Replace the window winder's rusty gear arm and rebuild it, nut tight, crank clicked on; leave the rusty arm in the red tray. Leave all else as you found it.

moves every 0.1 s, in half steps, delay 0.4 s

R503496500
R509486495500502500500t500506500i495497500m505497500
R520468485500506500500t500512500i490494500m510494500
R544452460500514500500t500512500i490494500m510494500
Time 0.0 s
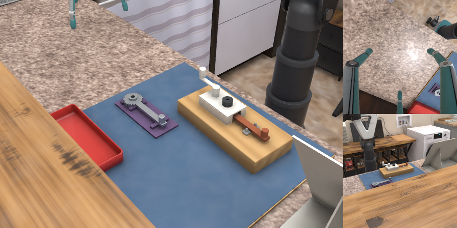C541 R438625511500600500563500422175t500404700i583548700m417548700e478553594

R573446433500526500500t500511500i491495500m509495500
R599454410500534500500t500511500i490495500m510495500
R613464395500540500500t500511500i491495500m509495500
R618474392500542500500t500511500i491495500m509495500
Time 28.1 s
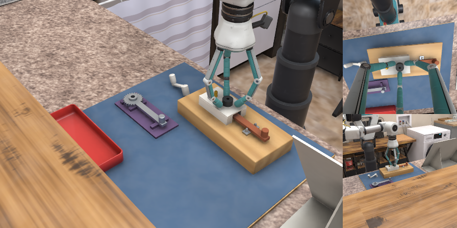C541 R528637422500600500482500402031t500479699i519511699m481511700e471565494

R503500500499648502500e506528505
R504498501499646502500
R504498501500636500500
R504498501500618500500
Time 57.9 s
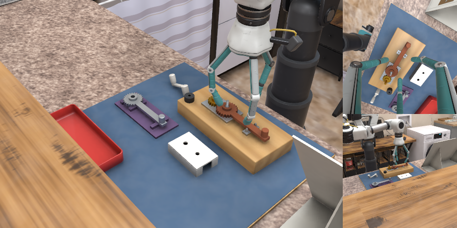C541 R533634411500600500420500440077t500456699i539522700m461523700e478566484

Rt500507500i494496500m506496500
Rt500507500i493496500m507496500
Ri493496500m507496500
Ri493496500m507496500
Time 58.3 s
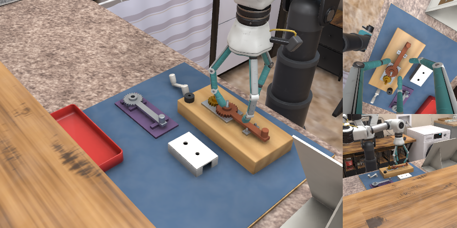C541 R533634411500600500420500440061t500464699i532519701m467519700e478566484

Rt500501500i493496500m507496500
Ri493496499m507496499
Ri493496499m507496499
Rm506497499
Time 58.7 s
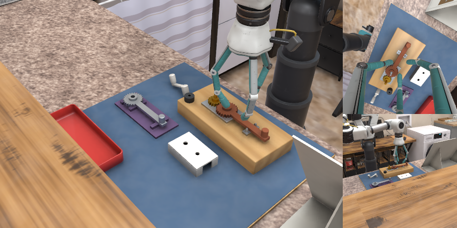C541 R533634411500600500420500440043t500471699i523513701m476513700e478566484

Rm504498500
hold
hold
R504514498
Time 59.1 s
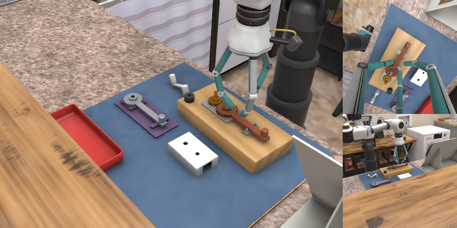C541 R533634411500600500420500440029t500471699i514508700m485509699e478566484

R504530498500502500500
R504548498
R504552498
R506542502
R508526503499500502500
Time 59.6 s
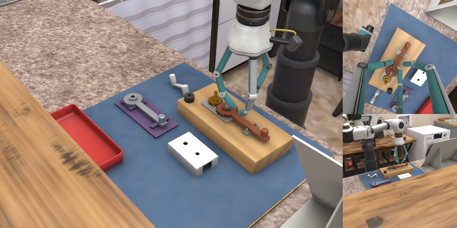C541 R533635411500600500420500440027t500471699i514508700m487508700e478567484

hold
hold
R504500501
hold
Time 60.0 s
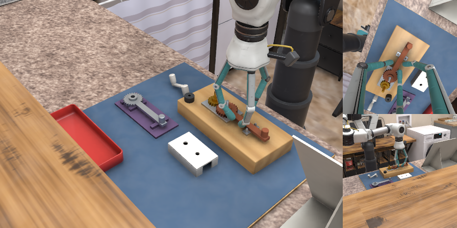C541 R533643411500600500420500440027t500471699i514508699m487508700e479572485

Rm499499500
hold
Rt500503502
hold
Rt500505501
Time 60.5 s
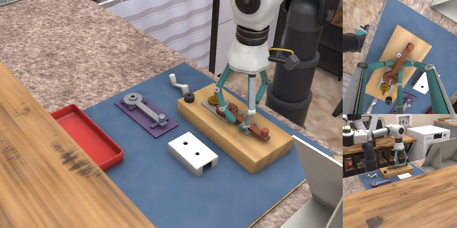C541 R534644412500600500420500440027t500471700i514508699m486508700e479572485

Rt500507500m500499499
Rt500508499m501499499
Rt500508499
Rt500508499m501499500
Rt500508499
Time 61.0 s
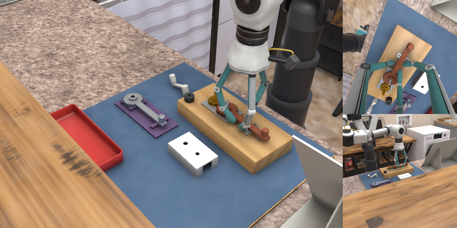C541 R534644412500600500420500440023t500477701i514508699m486508699e479572485

Rt500508499i500498500m500498501
Rt500509498i500496500m501496501
Rt500511497i500494500m501495501
Rt500511496i499492499m501494499
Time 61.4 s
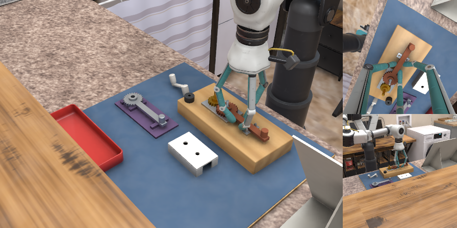C541 R534644412500600500420500440020t500484701i513510700m487509699e479572485

Ri499491498m501493497
hold
R503498500
R504496501
R506494502
R504490501
R504486501
R503484500e497486498
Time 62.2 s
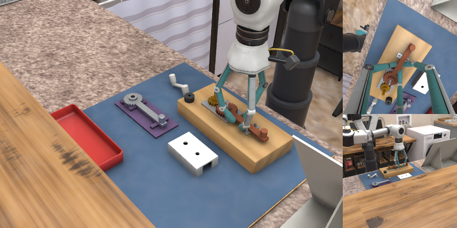C541 R534644412500600500420500440019t500484701i513509700m486509699e479572485

R503482500
R503482500
R504482501
R504482501
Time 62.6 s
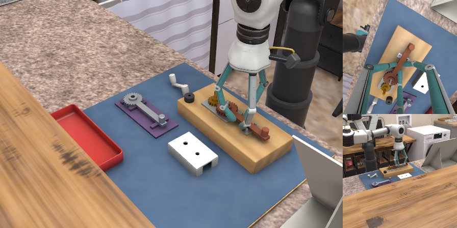C541 R534643412500600500420500440019t500484701i514508700m487509699e479571485

R503484500
R503484500
R503484500
R503484500
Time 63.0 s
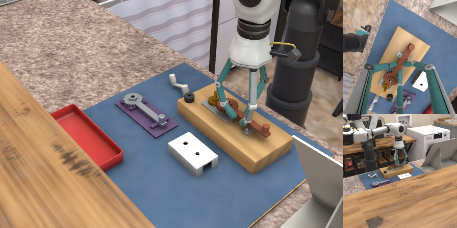C541 R534640412500600499420500440019t500484701i514508700m487509699e478569485

R503484500
R503484500
R503484500
R503484500
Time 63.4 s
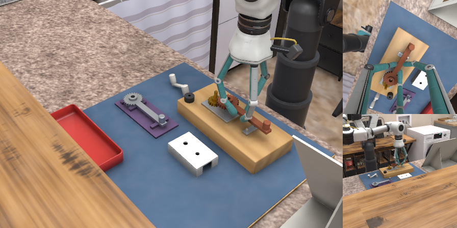C541 R534638412500600499420499440019t500484701i514508700m487509699e478568485

R503484500
hold
hold
hold
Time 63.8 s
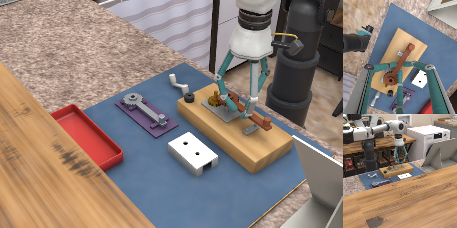C541 R534636412500600500420500440019t500484701i514508700m487509699e478567484

R503496500
hold
hold
R480500500
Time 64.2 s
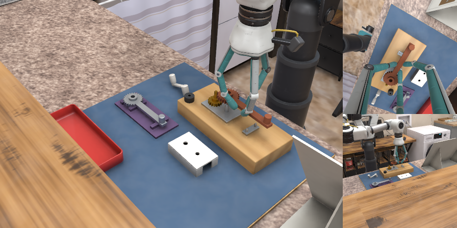C541 R534634412500600500420500440019t500484701i514508700m487509699e478567484

R451504497
R408508494
R377512492500498500500
R357514492
R347516492e469488552
R345516490e473486547
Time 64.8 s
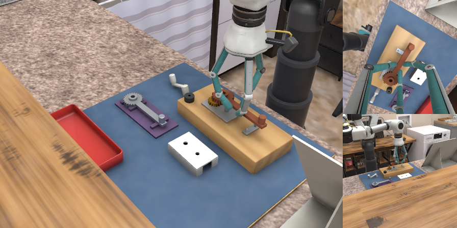C541 R527635411500600500420500440019t500484701i514508700m487509699e476566488

R345516490e479486537
R345516490500498503500
R345516490
R345516490
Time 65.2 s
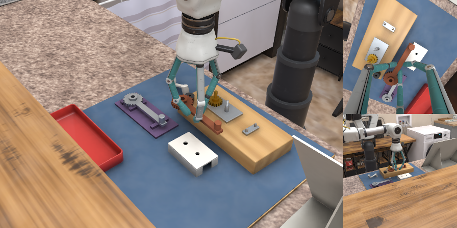C541 R502638410500600500420500439019t500484701i514508700m487509699e470565497

R345516490499498502500
R347514492
R351514493e508490476
R375510494
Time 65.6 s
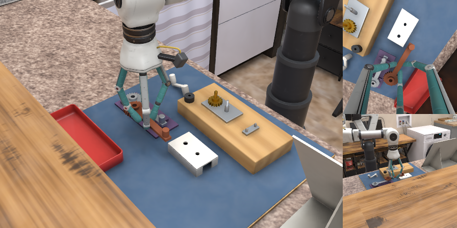C541 R475641408500600500421500439019t500484701i514508700m487509699e468564500

R405506494
R447500497
R478498498
hold
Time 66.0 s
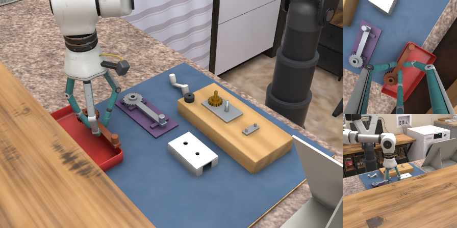C541 R450645407501600500421500438019t500484701i514508700m487509699e470563497

hold
hold
R504514498502498501500
R504530498
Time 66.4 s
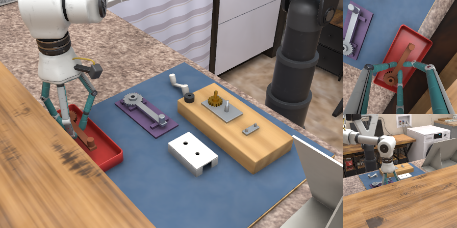C541 R442645407500600500421500438019t500484701i514508700m487509699e471562495

R504542498
R503540500
R504526501
hold
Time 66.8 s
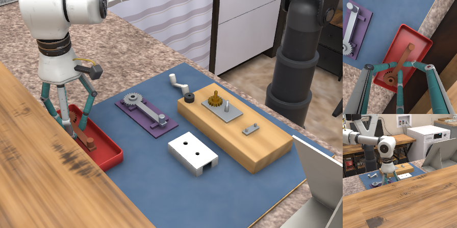C541 R442648407500600500422500437019t500484701i514508700m487509699e471563494

hold
hold
hold
hold
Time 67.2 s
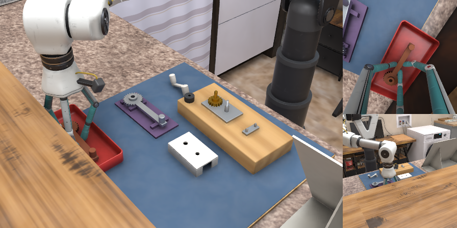C541 R442653406500600500422500437019t500484701i514508700m487509699e472566493

Rt500496499i499499500m500498501
hold
Rt500497498i499498499m500497500
Rt500496498
R504500501t500493500i501500500m501498498
Rt500490502m501500499
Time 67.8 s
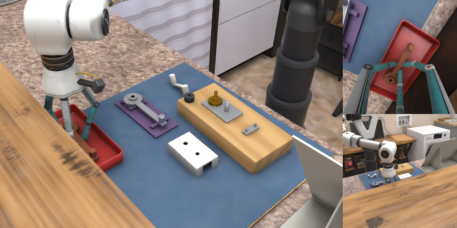C541 R442653406499600500422500437021t500480700i513508700m486508700e472566493

Rt500492502m501502499
Rm500503500
hold
Rm499500501
